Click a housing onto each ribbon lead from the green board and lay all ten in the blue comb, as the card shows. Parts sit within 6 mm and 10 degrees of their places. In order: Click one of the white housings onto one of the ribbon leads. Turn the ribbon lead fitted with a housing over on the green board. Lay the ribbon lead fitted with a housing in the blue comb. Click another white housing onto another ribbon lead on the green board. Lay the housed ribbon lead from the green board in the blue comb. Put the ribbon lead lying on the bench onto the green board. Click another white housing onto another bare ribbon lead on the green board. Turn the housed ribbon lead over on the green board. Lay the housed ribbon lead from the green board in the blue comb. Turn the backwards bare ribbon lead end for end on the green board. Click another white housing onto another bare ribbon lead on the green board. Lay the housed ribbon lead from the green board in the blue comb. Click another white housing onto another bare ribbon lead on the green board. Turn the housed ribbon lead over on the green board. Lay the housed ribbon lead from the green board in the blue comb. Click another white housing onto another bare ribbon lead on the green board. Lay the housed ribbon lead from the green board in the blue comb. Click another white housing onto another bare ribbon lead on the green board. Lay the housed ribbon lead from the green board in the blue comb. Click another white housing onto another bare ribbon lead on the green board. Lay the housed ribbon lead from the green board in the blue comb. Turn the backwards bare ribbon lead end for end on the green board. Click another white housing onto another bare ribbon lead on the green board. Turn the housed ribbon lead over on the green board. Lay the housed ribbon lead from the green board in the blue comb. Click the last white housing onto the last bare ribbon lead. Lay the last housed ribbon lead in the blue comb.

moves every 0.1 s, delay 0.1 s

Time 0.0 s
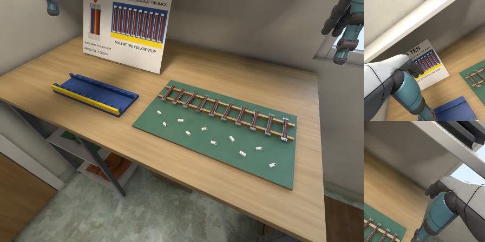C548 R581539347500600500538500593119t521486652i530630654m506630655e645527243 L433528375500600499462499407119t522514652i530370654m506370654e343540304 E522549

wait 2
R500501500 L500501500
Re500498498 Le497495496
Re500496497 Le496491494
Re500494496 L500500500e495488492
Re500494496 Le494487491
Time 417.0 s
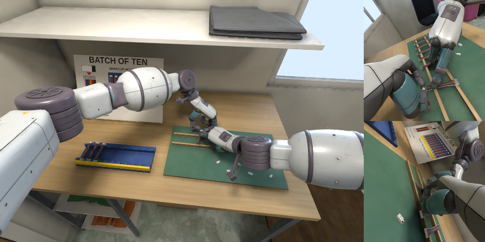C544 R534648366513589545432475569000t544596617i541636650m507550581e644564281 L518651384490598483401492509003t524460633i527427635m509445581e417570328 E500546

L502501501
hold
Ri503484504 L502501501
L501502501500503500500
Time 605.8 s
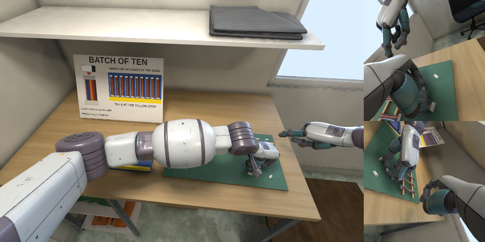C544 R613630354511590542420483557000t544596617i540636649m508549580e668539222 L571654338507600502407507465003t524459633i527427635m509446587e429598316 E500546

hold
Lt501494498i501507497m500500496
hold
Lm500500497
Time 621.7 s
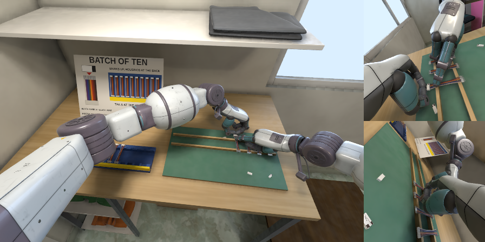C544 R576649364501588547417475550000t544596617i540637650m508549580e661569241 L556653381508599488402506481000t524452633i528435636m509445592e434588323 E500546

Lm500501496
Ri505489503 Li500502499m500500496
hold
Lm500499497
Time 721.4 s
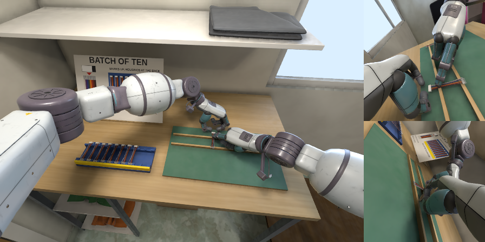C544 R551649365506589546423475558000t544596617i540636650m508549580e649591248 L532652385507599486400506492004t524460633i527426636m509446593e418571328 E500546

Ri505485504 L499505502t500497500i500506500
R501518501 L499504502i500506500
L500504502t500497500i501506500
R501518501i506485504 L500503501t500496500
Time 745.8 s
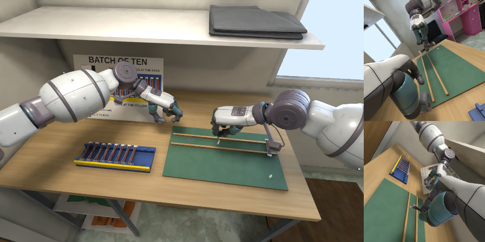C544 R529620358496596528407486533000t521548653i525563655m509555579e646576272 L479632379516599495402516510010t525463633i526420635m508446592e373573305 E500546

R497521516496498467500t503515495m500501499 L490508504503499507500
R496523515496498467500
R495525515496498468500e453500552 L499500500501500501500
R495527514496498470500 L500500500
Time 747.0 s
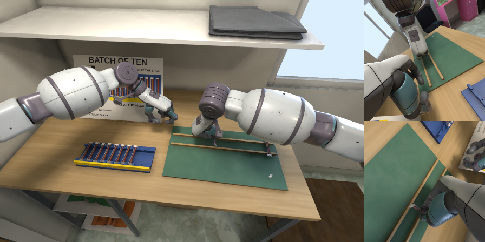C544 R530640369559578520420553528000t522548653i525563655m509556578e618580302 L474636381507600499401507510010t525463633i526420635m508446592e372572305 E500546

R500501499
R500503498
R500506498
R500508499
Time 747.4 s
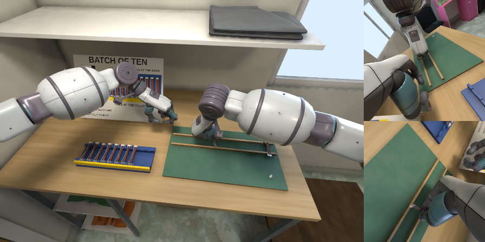C544 R530641369559578520420553528000t522548653i525563655m509556578e618580301 L474636381507600499401507510010t525463633i526420635m508446592e372572305 E500546

R500507500500499500500
R500505500
hold
hold
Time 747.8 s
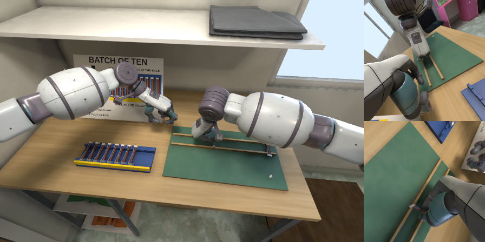C544 R530644368559578521420553527000t522548653i525563655m509556578e618581301 L474636381507600499401507510010t525463633i526420635m508446592e372572305 E500546

hold
hold
R500499500t503512497i502490497
R500498500t501504499i501497499
R500497500t500500499i500501500
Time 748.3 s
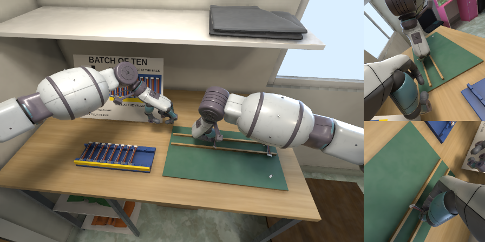C544 R530643368559578521420553527000t522547653i526563655m509556578e618581301 L474636381507600499401507510010t525463633i526420635m508446592e372572305 E500546

R500497500t500500499
R500497500t500500499i499502501
R499497500t500501500
R497498500t500499500i499505501
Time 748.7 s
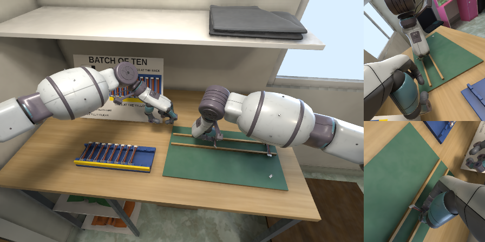C544 R530642368559578521420553527000t521545653i525565655m509556578e618581301 L474636381507600499401507510010t525463633i526420635m508446592e372572305 E500546

R494499501t500494500i499509500m500499504
R493500501t500490500i498515500m500498508
R493498501t500490500i499512499m500498509
R493489501t500495500i499507500m500500506
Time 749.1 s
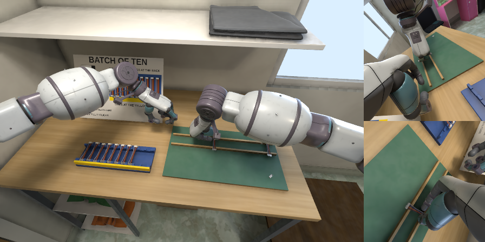C544 R527642369559578521420553527009t521536653i523577655m509554586e616581302 L474636381507600499401507510010t525463633i526420635m508446592e372572305 E500546

R494479501t500499500m500502505
R494473501t500502500m500500503e497487508
R495475501m500500503e497487508
R496483501t500502500i500499500m500500502
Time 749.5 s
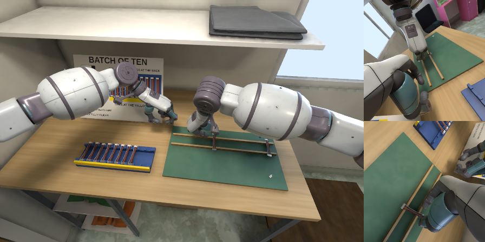C544 R525632369559578521420553527011t521536653i523580655m509554591e615577306 L474636381507600499401507510010t525463633i526420635m508446592e372572305 E500546

Rm500500502
hold
hold
hold
hold
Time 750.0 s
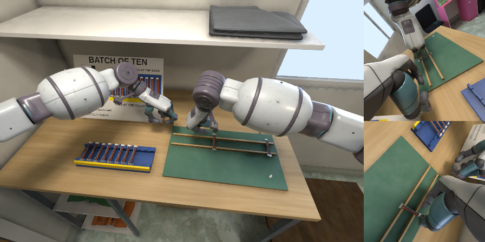C544 R524631369559578521420553527009t521537653i523579655m509554593e615576306 L474636381507600499401507510010t525463633i526420635m508446592e372572305 E500546

hold
R500499501
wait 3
Rt505502500i500504500m500500501
Rt533515497i498533500m499503521
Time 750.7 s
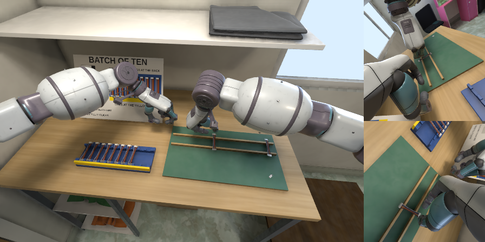C544 R524631369559578521420553527009t522537653i523579655m509554593e615576306 L474636381507600499401507510010t525463633i526420635m508446592e372572305 E500546

Rt557538482i501563491m496534554
Rt556558463i512582471m494597553
Rt527568448i510560470m499629508
Rt495556455i510531479
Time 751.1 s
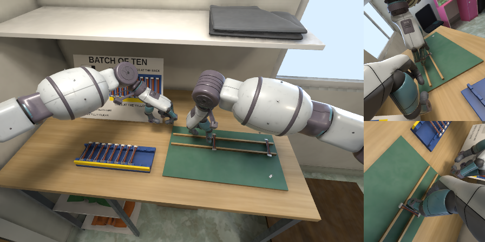C544 R524631369559578521420553527034t586583628i529655639m503619657e615576306 L474636381507600499401507510010t525463633i526420635m508446592e372572305 E500546

R500500500t485533472i506510491
Rt491512490i505501499m501507493
Rt499495506i504491508m500476516
Rt492485517i503479516m500407524
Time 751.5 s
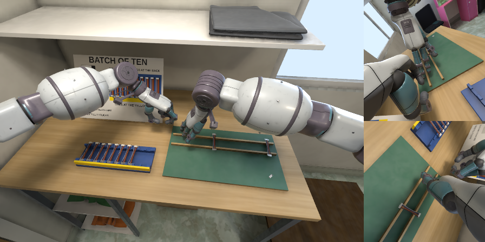C544 R524631369559578521420553527031t577626592i537670629m506686630e615576306 L474636381507600499401507510010t525463633i526420635m508446592e372572305 E500546

Rt481478522i504479515m501371479
Rt471478517i502481511m502399434
Rt477486508i501491504m501456435
Rt488492503i501497501
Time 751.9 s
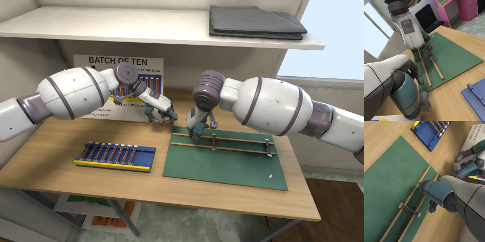C544 R524631369559578521420553527000t552602616i540639650m508551600e615576306 L474636381507600499401507510010t525463633i526420635m508446592e372572305 E500546

Ri501501499m500500492
Rt499499499i500499500m500501494
R503498499500501501500t499498500i500503498 L504500500
R509493499501501502500i500503498 L512500499
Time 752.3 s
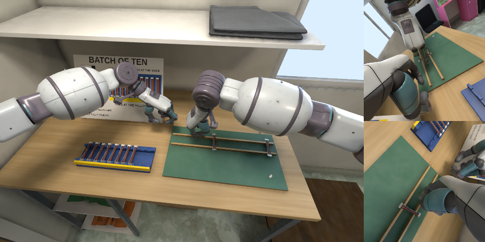C544 R524631369559578521420553527000t545597618i540632653m508550582e615576306 L474636381507600499401507510010t525463633i526420635m508446592e372572305 E500546

R524489497503502504500t500499499 L527500498
R543489494504503507500t500500499i501505497 L544500497
R558493491505504510500i501504498 L556501496e531502520
R565496490505504511500 L562502496e535501522
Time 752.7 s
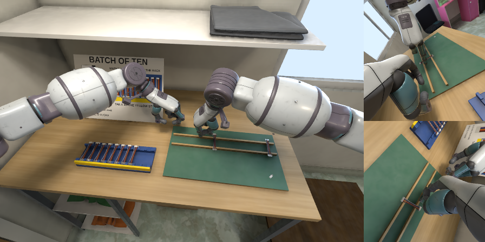C544 R537627368554581523417546532000t545596617i539631653m508550580e631574293 L488636380507600499401507510010t525463633i526420635m508446592e382573311 E500546

R567498490505505511500 L563504496e538503521
R566499491505505511500 L562508495e541507519
R565500491506505511500 L559511496e542508517
R565501491506504511500 L555516497e542509514
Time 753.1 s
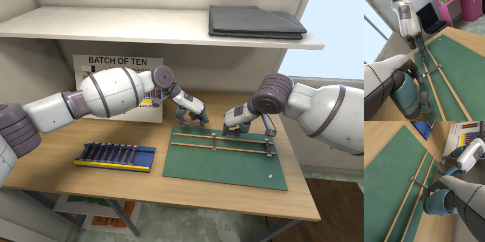C544 R562626364543587526414530541000t545596617i540631653m508550580e652566267 L513638379507600499401507510010t525463633i526420635m508446592e398575319 E500546

R566503490506504511500 L544520497
R566503490506505511500 L527520498
R565504490506505511500 L511515499
R564503491506504511500 L502507500
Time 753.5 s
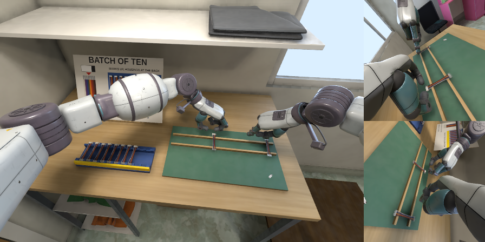C544 R589627360531590531413513548000t545596617i540631653m508550580e663554241 L528646378506600499401507510010t525463633i526420635m508446592e408579321 E500546

R565503491506504511500
R564504491505504511500
R560505491505504510500
R551505493505504509500
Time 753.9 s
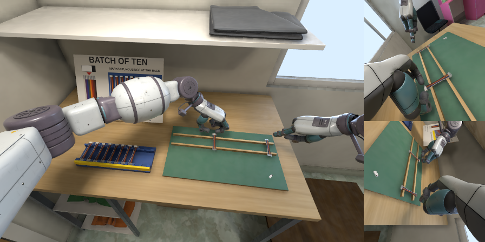C544 R614628357519591537415496553000t545596617i540631653m508550580e668541225 L529647378507600499401507510010t525463633i526420635m508446592e409580321 E500546

R544505494504504507500
R536503495503503506500
R529502496503502505500
R519501498
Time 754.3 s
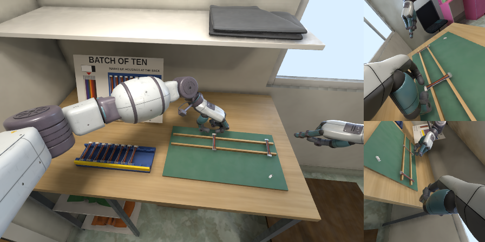C544 R632629354512590542419485557000t545596617i540631653m508550580e668535219 L529647378507600499401507510010t525463633i526420635m508446592e409580321 E500546

R509501499
R501500500500500500500
hold
hold
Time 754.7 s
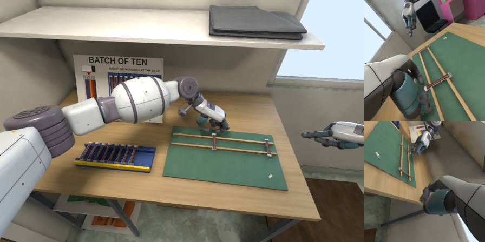C544 R635630354511590543420483557000t545596617i540631653m508550580e668535218 L529647378507600499401507510010t525463633i526420635m508446592e409580321 E500546

R500500500
L500501500499500501500
L502502501493500502500
L504503502486500502500
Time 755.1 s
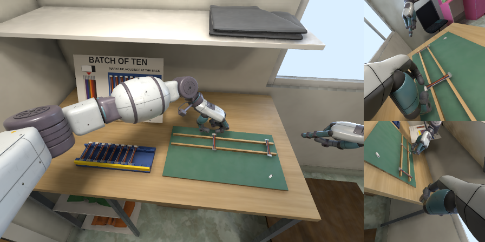C544 R635630354511590543420483557000t545596617i540631653m508550580e668535219 L529647378506600498401506510010t525463633i526420635m508446592e410580322 E500546

L506504502482500502500
L506505503482499503500
L506505502482499504500
L506504502483500503500
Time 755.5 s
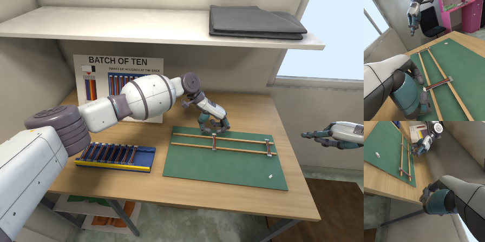C544 R635630354511590542420483557000t545596617i540631653m508550580e668535218 L531648378503596474400505507010t525463633i526420635m508446592e424581324 E500546

L504506501489500502500e525500504
L502509500e511500502
L500507500
L500504500
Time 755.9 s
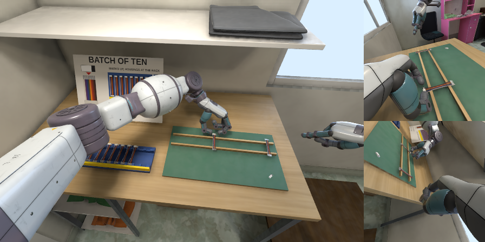C544 R635630354511590542420483557000t545596617i540631653m508550580e668535218 L532651377501592461400504507010t525463633i526420635m508446592e430582325 E500546

hold
hold
hold
hold
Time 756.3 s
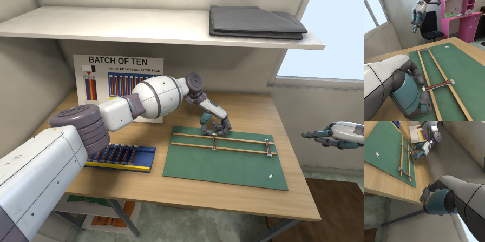C544 R635630354511590543420483557000t545596617i540631653m508550580e668535218 L532651378501592462400504507010t525463633i526420635m508446592e431582325 E500546

Lt500498500i500501500
L499500501500500499500t499495500i500505500
hold
Li501505500
Lt500498500i500505500
